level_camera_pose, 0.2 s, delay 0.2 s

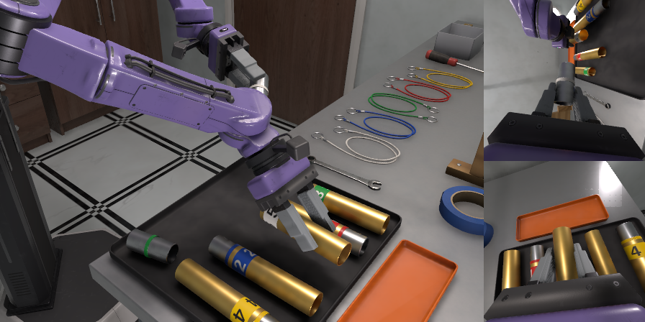R 112 475 503, 53 72 -46, -69 4 -73, 38. L 23 352 785, 59 33 -74, -10 93 34, 35. Camera 553, 0 56 83, 100 0 0
R528619376553572454431504427038 L506588446559533426490593534035

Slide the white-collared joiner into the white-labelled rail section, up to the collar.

R522613383552570451418526449027 L506588446559533426490594534025
